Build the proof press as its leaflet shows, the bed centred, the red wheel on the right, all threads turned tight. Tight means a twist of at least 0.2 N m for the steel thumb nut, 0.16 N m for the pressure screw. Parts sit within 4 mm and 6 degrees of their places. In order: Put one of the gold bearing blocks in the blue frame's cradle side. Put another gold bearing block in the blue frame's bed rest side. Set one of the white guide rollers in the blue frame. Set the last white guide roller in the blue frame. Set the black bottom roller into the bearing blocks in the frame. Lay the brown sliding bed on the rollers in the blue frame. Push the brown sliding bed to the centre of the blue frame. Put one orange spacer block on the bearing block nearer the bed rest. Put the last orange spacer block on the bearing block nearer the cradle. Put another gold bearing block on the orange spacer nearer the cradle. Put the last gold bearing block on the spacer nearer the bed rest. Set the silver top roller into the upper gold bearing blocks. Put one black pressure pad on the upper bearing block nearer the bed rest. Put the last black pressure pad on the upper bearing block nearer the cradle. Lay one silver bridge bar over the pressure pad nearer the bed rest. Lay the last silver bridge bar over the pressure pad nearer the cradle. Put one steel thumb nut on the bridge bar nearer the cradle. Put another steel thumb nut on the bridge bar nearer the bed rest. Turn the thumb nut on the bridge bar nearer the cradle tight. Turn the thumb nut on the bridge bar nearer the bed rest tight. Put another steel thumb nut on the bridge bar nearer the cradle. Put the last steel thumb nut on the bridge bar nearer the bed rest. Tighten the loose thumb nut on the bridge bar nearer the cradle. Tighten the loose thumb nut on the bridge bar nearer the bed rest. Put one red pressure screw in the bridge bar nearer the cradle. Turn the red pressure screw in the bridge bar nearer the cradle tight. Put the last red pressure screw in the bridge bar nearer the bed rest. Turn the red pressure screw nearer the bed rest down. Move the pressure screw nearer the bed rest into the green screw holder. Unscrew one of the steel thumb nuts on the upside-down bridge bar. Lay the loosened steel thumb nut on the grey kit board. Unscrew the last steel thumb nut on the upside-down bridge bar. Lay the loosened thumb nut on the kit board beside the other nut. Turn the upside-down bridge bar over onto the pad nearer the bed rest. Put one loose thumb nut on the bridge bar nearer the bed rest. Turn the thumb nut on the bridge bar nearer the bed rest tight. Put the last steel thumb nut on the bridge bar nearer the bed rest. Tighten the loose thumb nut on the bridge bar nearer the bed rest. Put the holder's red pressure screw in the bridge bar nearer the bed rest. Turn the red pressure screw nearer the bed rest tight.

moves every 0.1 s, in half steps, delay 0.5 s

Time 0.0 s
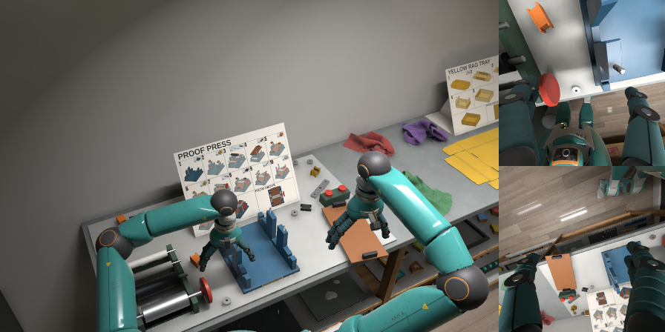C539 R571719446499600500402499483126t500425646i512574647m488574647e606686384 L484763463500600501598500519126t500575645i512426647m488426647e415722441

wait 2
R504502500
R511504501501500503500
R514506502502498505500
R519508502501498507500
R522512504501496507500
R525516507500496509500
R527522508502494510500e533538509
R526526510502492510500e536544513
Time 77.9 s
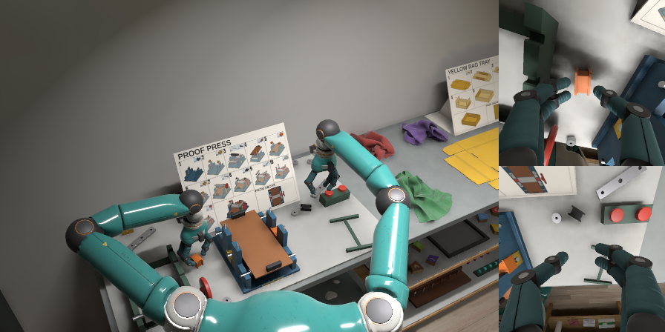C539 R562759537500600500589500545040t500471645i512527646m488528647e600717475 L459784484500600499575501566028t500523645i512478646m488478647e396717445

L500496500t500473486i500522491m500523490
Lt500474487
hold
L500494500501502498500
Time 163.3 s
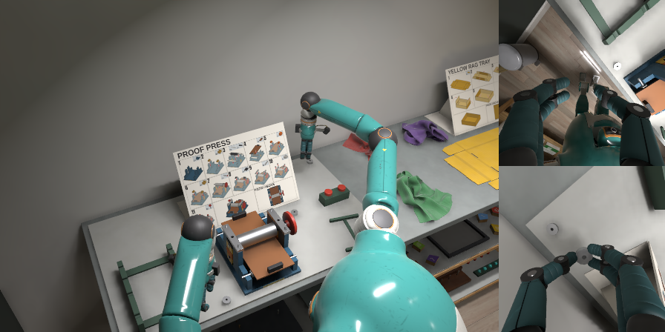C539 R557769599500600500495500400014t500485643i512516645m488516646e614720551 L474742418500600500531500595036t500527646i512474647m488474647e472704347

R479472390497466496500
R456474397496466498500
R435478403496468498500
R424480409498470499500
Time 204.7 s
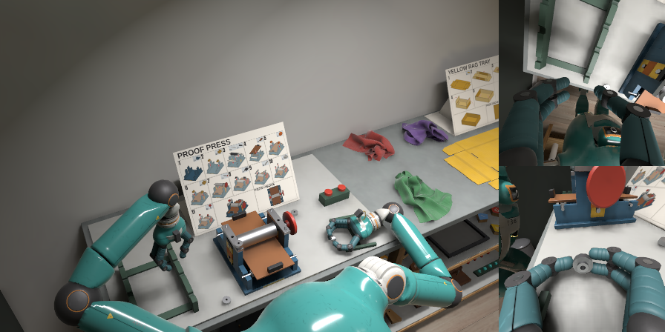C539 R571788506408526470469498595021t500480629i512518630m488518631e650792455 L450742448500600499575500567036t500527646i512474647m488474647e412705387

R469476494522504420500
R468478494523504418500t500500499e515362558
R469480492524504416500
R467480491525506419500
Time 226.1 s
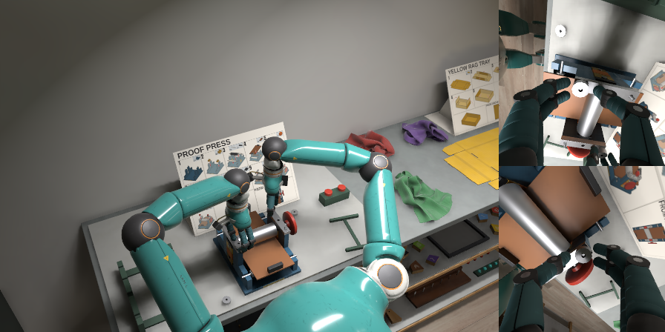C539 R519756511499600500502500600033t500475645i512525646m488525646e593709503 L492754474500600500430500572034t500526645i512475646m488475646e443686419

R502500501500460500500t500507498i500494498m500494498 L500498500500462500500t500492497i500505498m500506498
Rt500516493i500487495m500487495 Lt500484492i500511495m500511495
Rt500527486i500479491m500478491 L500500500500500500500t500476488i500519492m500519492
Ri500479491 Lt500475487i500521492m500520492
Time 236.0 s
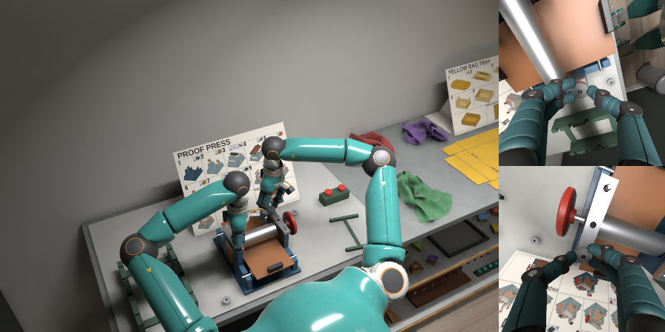C539 R519756513500600499424500435015t500484645i512516646m488517646e592699498 L493755473500600500494500400014t500516644i512484646m488485646e433718433

R501498503500398500500 L503498499499394502500t500508500e504454482
R499500502500394500500 L503498499498390499500t500505500i500496500
R497502501499394497500 L500500500500390500500m500498501
R497500501499392497500e496514509 L499500502500390500500i500499501e506470487
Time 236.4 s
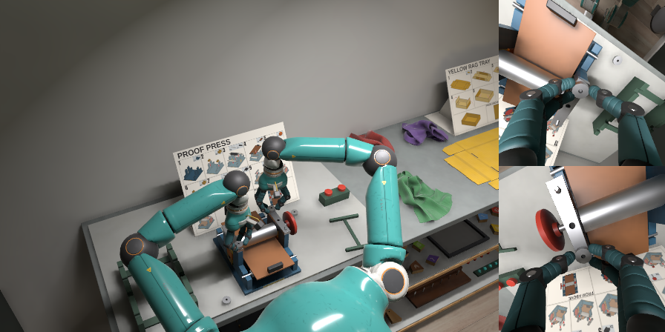C539 R519756512500600500401500483020t500481645i512518646m488519646e592697497 L492755473500600500443500418020t500519645i512482646m488482646e433718433

R497498501500392500500 L502500501500390500500
R499500502500394500500 L504498502500390500500
R498500499500394500500e498512508 L502500501500390500500
R496500498500394500500 L499500502500390500500
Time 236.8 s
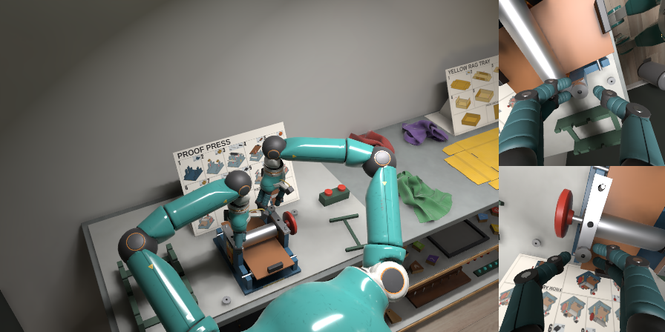C539 R519756512500600500434500425033t500475645i512524646m488524646e593700498 L493755473500600500510500401033t500526645i512476646m488476646e434710430

R498500499500394500500e498514508 L499500502499390502500
R498500499501394498500 L501500503499390502500
R499500497501394498500 L501500503500390500500
R499500497500394500500e499512506 L499500502500390500500
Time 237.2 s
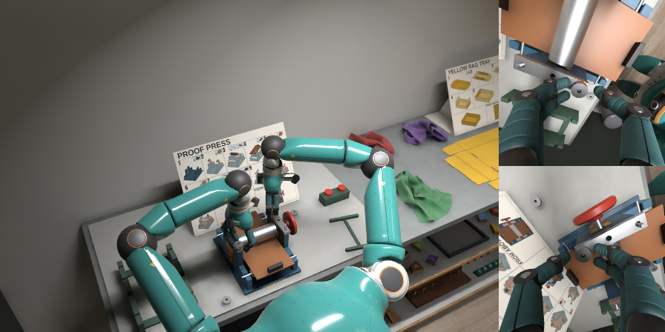C539 R519756513501600500520500402034t500474645i512525646m488525646e592703500 L494755473500600500587500450034t500526645i512475647m488475647e436703427

R501500498500394500500 L497500501500390500500
R501500498500394500500 L496498503500390500500
R501500498501394498500e499512506 L497498501499392502500e515470487
R501500498501394498500 L498500499499392502500
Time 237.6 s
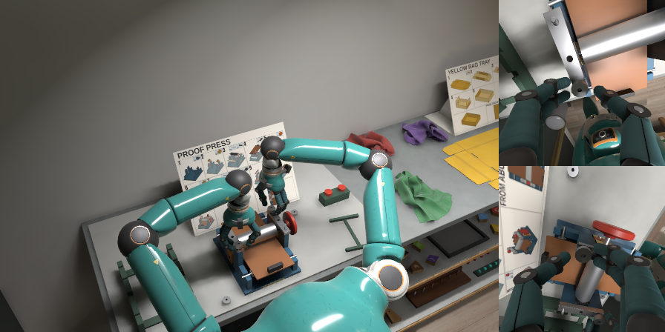C539 R518756512501600500579500439034t500474645i512525646m488525646e592705501 L494755473500600500598500521034t500526645i512475647m488475647e437699425

R501500498498394499500 L499500502502390501500e509482491
R501500498498394499500 L497500501500390500500
R503502499500394500500 L496502498500390500500e499498497
R503502499500394500500t500502500i500498500m500498500 L499502497500390500500t500499501i500503500m500503500e495506502
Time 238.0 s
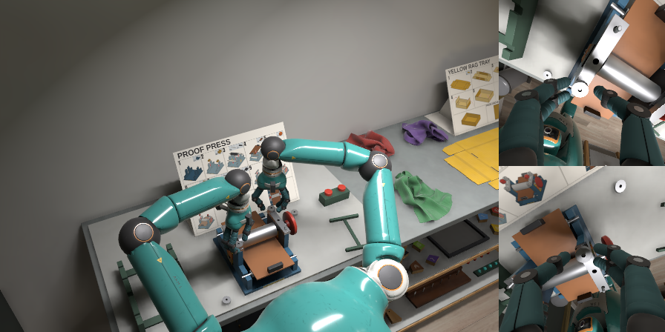C539 R518755512500600501599500515034t500474645i512525646m488525646e592707502 L493755474500600500550500587034t500526645i512475647m488475647e439694423

R502502501501394498500t500510500i500490500m500490500 L498502499500390500500t500490501i500512500m500512500e495508502
R502500501501396498500t500511500i500489500m500489500e503486493 L498500499499394502500t500489501i500512500m500513500
R503500499500430500500t500508500i500492500m500493500 L499500497499428502500t500489500i500506500m500506500e504492495
R501498498500472500500t500505498i500496499m500496499 L501500498500472500500i500500499
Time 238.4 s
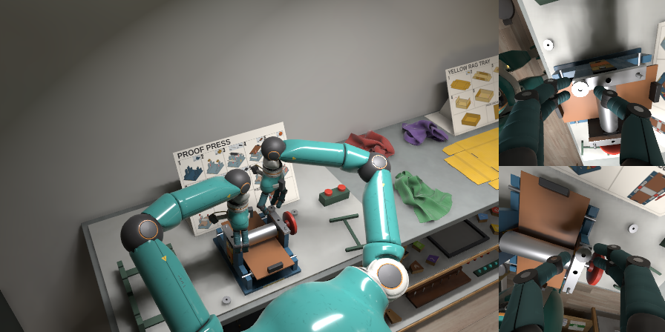C539 R519756511500600500558500582034t500474645i512525646m488525646e592709503 L493755474500600500469500595034t500526645i512475647m488475647e442689420

Rt500515493i500488495m500488495 Lt500493496i500507497m500507497
Rt500524487i500480491m500480491 L500500500t500487493i500513495m500512495
R500498500499504502500t500525486i500480490m500479490 L500500500500502500500t500482492i500517494m500516494
R498498499499536502500t500526487i500479491m500479491 L502500501500538500500t500479490i500519493m500518493
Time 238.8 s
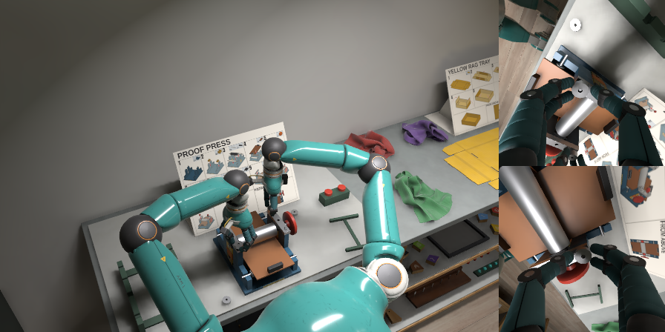C539 R519756511500600500481500598020t500481645i512518646m488518646e592709503 L492755474500600500409500542020t500519646i512482648m488483647e442689420

R498500499500580500500t500525487m500479491 L502498501500584500500t500475488i500521491m500520492
R497498501500602500500t500521490i500482493m500482493e498490495 L501498503501606498500
R497498501502606501500t500517493i500486495m500485495 L502498501501612498500t500476488i500519492m500518492
R497500501502608501500m500485494e498490495 L504498502500612500500e490524513
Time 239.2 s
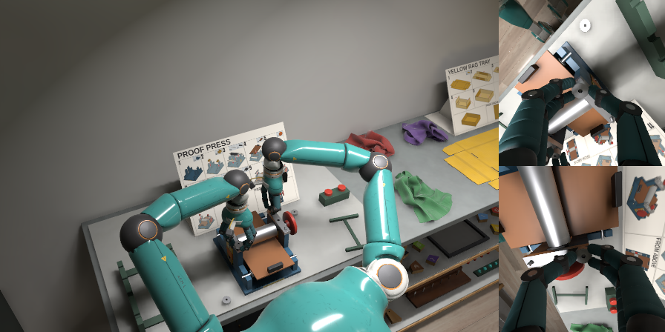C539 R519756511500600500469500595014t500484644i512516646m488516646e593708503 L492755473500600500405500530017t500517646i512483647m488484647e442689420

R497500501499608502500 L504500502500612500500t500478489i500518492m500517492
R499500502499606502500e498490495 L504498500501612498500
R499500502500606500500 L504498500501614498500
R499500502500608500500e498490495 L504498500500614500500e494524513
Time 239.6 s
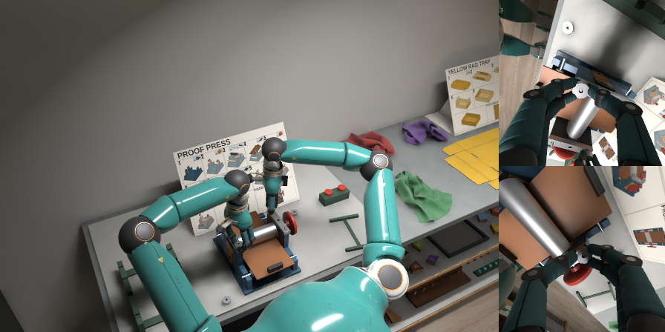C539 R519756511500600500518500598013t500485644i512516646m488516646e593707502 L492755474500600500432500573014t500516645i512485647m488486646e439693422

R499500502502608501500 L505498498500612500500
R501500503502606501500 L505498498501612498500
R501500503500606500500e500494496 L504498497501614498500
R502500501499608502500 L504498497501614498500e497518507
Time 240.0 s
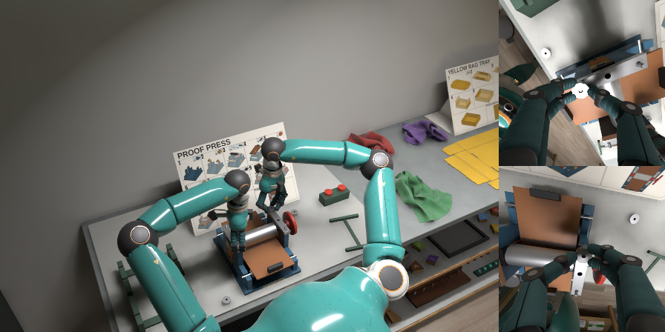C539 R518756512500600500584500554014t500485645i512516646m488516646e592704501 L493755474500600500511500599014t500516645i512485647m488486646e437700425

R502500501499608502500e501498498 L504498497500612500500
R502500501500608500500e498498499 L503498499501612498500t500477489i500524490m500518493
R502500501500604500500t500521490i500483493m500483493 L503498504502610496500t500476488i500531486m500516493
R500500500500570500500t500524488i500482492m500481492e501496498 L504500511502576496500i500530488m500510496
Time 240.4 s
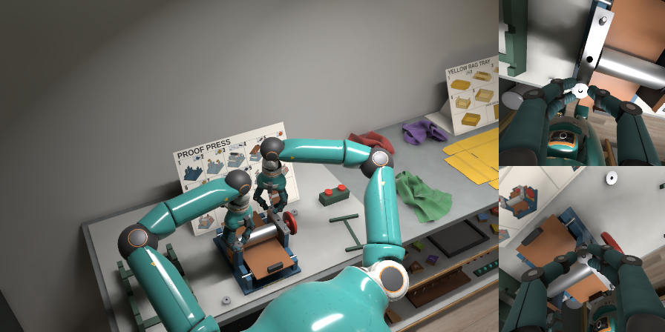C539 R518756512500600501597500476014t500485645i512516646m488516646e592701499 L493755474500600500582500557014t500516645i512484647m488485646e435706428

R500500500t500527485i500480491m500480491 L511500519504534495500t500482491i500529489m500502500
R500500500497504501500 L515500520504512495500t500485493i500527490m500499501
Lt500487494i500526491m500497502
R500500500499502502500t500526486 Lt500490495i500524492m500496502
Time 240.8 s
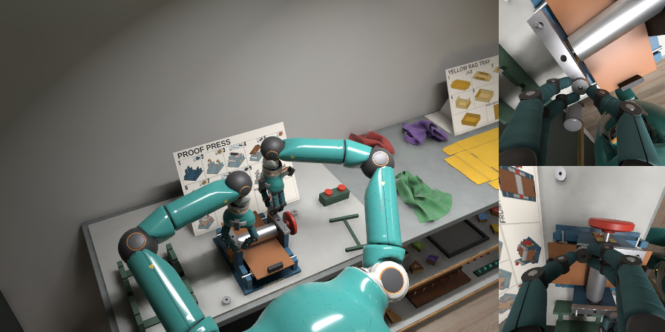C539 R519756513500600500548500412014t500484645i512515646m488515646e592701499 L493755471499600499597501476011t500514644i512476649m488495643e434710430

R500500500499518502500 Lt500490495i500523492
R500500500499518502500 Lt500491496i500522493m500497501
hold
R500500500498500499500 Lt500491496m500498500
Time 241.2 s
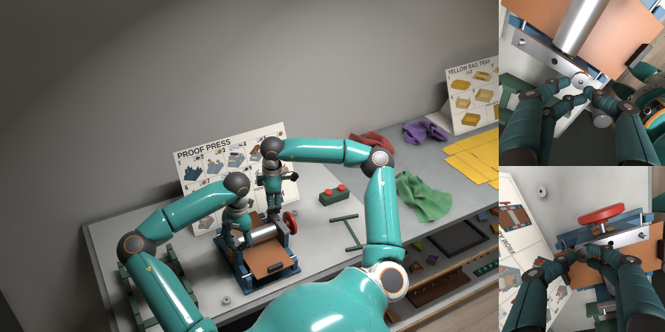C539 R519756513501600500519500402013t500484645i512515646m488514646e592700499 L491755470498600498584501446005t500511643i512476649m488501641e434712430

Lm500499500
hold
R502502505500500500500 L503502504500500500500
hold
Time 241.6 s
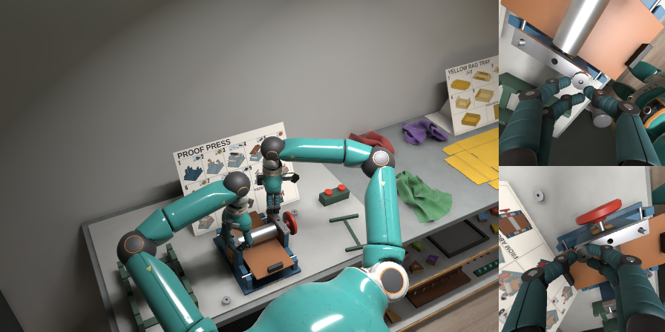C539 R519756513500600501510501400013t500484645i512515646m488514646e592700499 L491755470498600498584501447007t500511643i512476649m488498642e434712430

L504502506
Li500518493
hold
Rt500520490i500483493m500483493 L507500508t500494497i500516494m500498501
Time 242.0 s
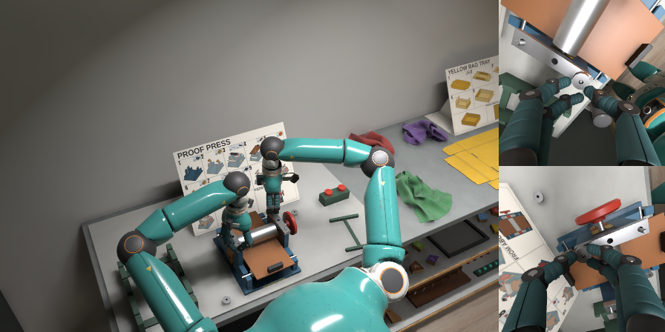C539 R519756513501600501509501400013t500485645i512515646m488514646e592700498 L491755470498600498585501447008t500511644i512476649m488496642e434712430

R503502504t500521490i500482493 Lt500502500i500508496m500491503
Rt500524487i500480491m500480491 L507498508t500513502i500498498m500482504
Rt500525487i500479491m500479491 Lt500516502i500494498m500480503
Lt500516502
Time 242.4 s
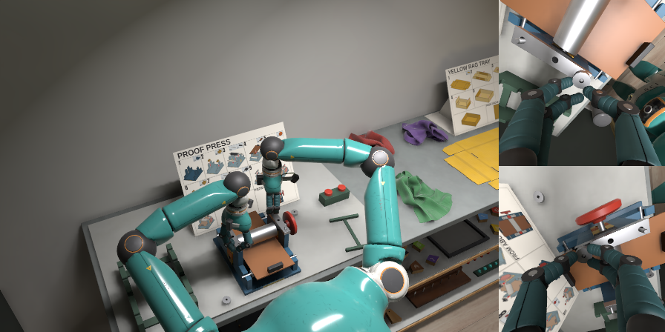C539 R519756513501600501509501400013t500485644i512516646m488515646e592700498 L491755470497600497585501447005t500510643i512480649m488496642e433712430

Lt500508501i500495500
R503502504500500500500 Li500498500
hold
hold
hold
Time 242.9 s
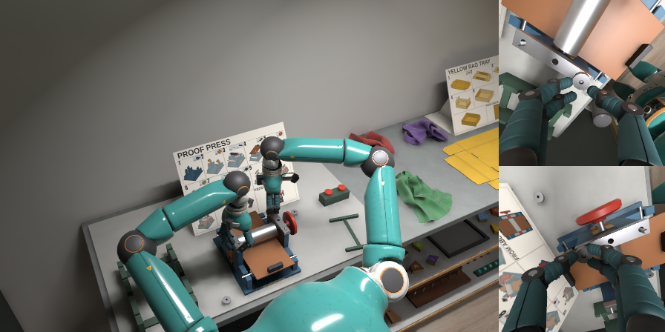C539 R519756513501600501509500400013t500485644i512516646m488515646e592700498 L491755471497600497584501446023t500520645i512478647m488482646e434712430

hold
hold
L500494500
L500478500e506474492
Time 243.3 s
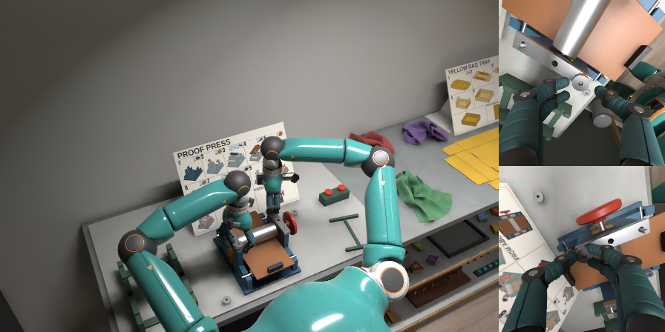C539 R519756513501600500509500400013t500485644i512516646m488515646e592700498 L492755471498600498584501446037t500528645i512474647m488474646e434712430

L499468502e509460486
L499468502
L500478500
L502490501
L502498501
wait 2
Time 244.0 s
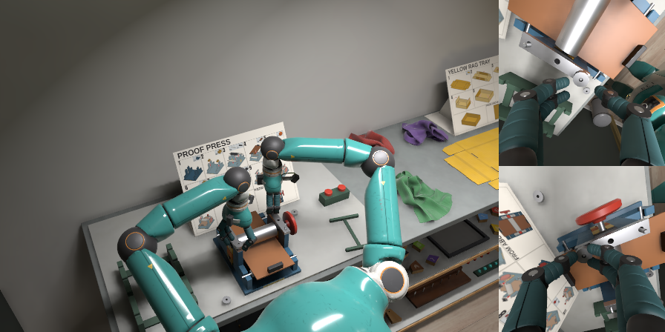C539 R519756513501600500509500400013t500485644i512516646m488515646e592700498 L491751471498600498584501446037t500528645i512474647m488474646e435707429

R504502502499530502500
R506502501498560504500
R506502501499572502500e508496497
R506502501500568500500
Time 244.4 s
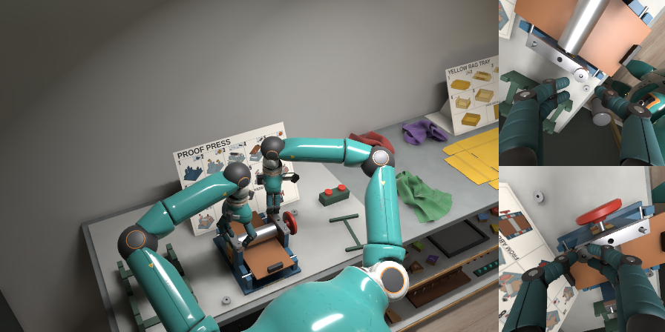C539 R519756513501600500509500400013t500485644i512516646m488515646e592700498 L492748471498600498584501446037t500528645i512474647m488474646e435706428

R504502500500542500500
hold
hold
R504502500498536499500
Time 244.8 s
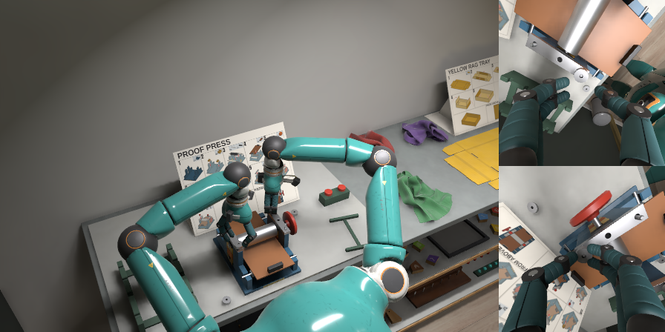C539 R519756513499600500480499402013t500485644i512516646m488515646e593699498 L492748471498600498584501446037t500528645i512474647m488474646e435706428

R504502500500572500500
R504502500500584500500e501492494
R504502500500578500500
R504502500500550500500
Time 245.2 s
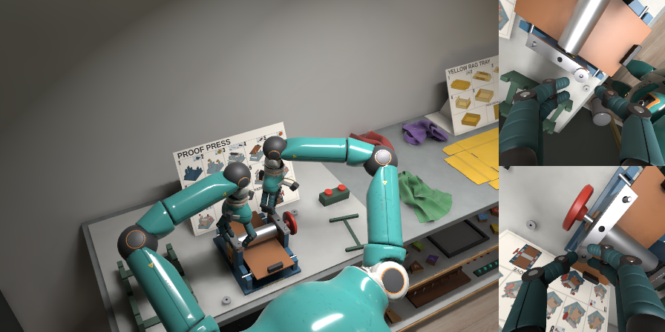C539 R519756513499600500456499410013t500485644i512516646m488515646e593698497 L491748471498600498584501446037t500528645i512474647m488474646e435706428

Ri500479490m500477489
hold
hold
R502502501499490497500t500512495i500489496m500488496
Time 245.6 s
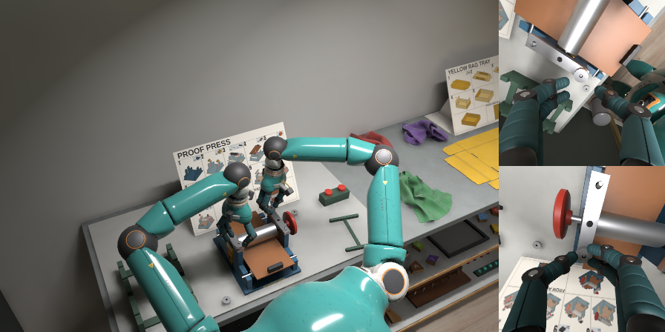C539 R520756513499600500419499441013t500486644i512515646m488516646e593696496 L492748471498600498584501446037t500528645i512474647m488474646e435706428

R502502501499482497500t500500501i500500501m500499500
R502502501500488500500t500499500i500501500m500501500
R502502501500496500500t500498500i500502500m500503500
Rt500497499i500503499m500503499
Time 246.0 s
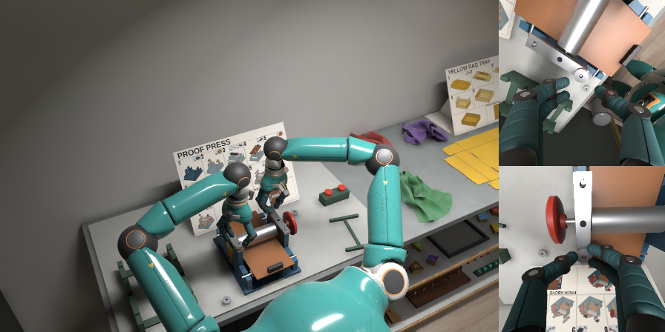C539 R520756512499600501412499453013t500486644i512515646m488516646e594695495 L492748471498600498584501446037t500528645i512474647m488474646e435706428

Rt500491500i500508500m500507500
Rt500491501i500509500m500508500
Rt500493501
R500502500i500503500m500502500
